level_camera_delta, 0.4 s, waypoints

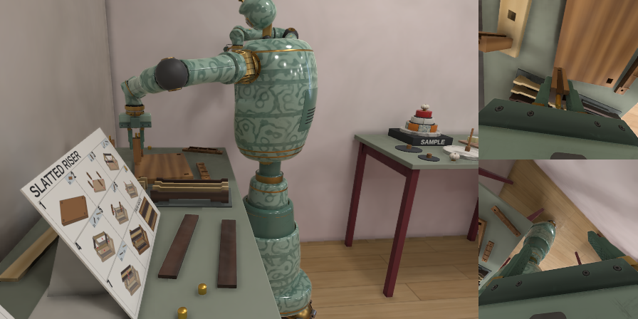R -9 113 1878, 1 100 1, 46 -1 89, 110. L -372 342 1187, -1 100 0, 96 1 27, 27. Base. Camera 485, 1 31 95, 100 -4 0

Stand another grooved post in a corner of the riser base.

R500500500499499501500 L511504492500500499473 B500500500
